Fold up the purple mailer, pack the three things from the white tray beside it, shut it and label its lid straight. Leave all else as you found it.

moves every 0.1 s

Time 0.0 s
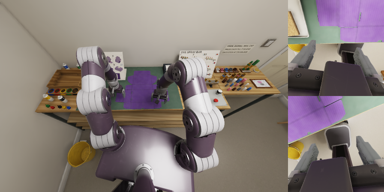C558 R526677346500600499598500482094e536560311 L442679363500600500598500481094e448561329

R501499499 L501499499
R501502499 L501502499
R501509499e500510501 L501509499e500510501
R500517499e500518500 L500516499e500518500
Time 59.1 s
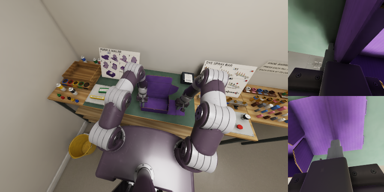C558 R574700341494600497599506487000e568578319 L492704347495592460599500486013e484589342

R559499497503500494500
R550507497503500495500
R537516498502500496500
R521513499
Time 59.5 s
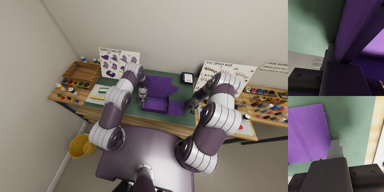C558 R592704340498600500599502487000e580581316 L492704347495592461599500486013e484589342

R508505500
hold
hold
hold
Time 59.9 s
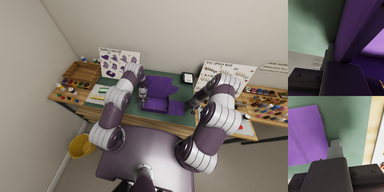C558 R593704340499600501599501487000e582582316 L492704347495592461599500486013e484589342

hold
hold
R498499501
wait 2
R499500500
hold
R499500501
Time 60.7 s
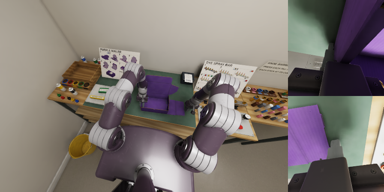C558 R593704340499600500599501487000e581582316 L492704347495592460599500486013e484589342

R499501503
R499503505
R499504504
R499505502
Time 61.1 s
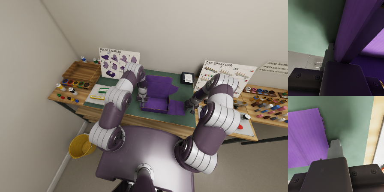C558 R593705342499600500599501487000e581584317 L492704347495592461599500486013e484589342

R499505500
R499505500
R499505500
R499505500
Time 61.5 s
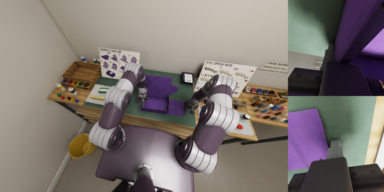C558 R593707342500600500599501487000e582586317 L492704347495592460599500486013e484589342

R499499500 L499500500500500500500
hold
hold
hold
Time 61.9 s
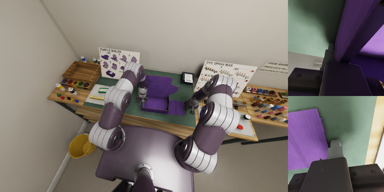C558 R593707341500600500599500487000e581585316 L492704347495592462599500486013e484588341

hold
hold
R496500500
R493500500
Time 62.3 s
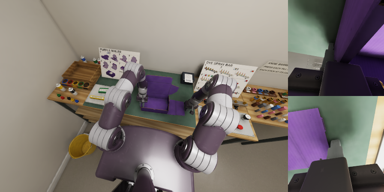C558 R592707341500600500599500487000e581585316 L492704347495592462599500486013e484588341

R490500500
R490499501
R492497501
R495494500
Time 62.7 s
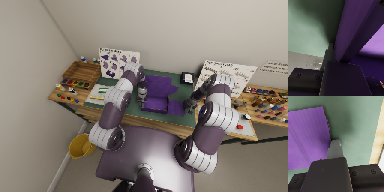C558 R590706342500600500599500487000e579585317 L491704347495592462599500487013e484588341

R495488499
R493483499
R490480500
R487480500
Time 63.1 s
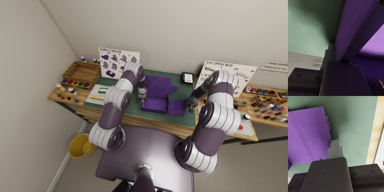C558 R588699342501600501599499487000e577579315 L491704347495592462599500487013e483588341

R484481501
R486484500
R500487498
R515494496
